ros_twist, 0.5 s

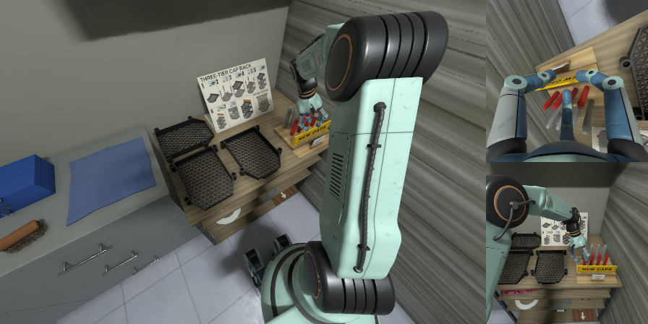R 424 -302 202, -21 -34 -92, 71 59 -38, 35, tips 0 -28 146, 21 12 146, -21 12 146. Base. Camera 41 182 691, 53 -22 -82, -39 -92 0

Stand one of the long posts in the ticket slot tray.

twist: {linear: {x: 0.233, y: 0.004, z: -0.005}, angular: {x: 0.21, y: -0.89, z: -0.63}}
gripper: {position: 0.032}
thumb: {thumb_x: 0.000, thumb_y: 0.000, thumb_z: 0.006}
index: {index_x: 0.022, index_y: 0.012, index_z: 0.010}
middle: {middle_x: -0.021, middle_y: 0.012, middle_z: 0.010}
cmd_vel: {linear: {x: 0.000, y: 0.000}, angular: {z: 0.000}}
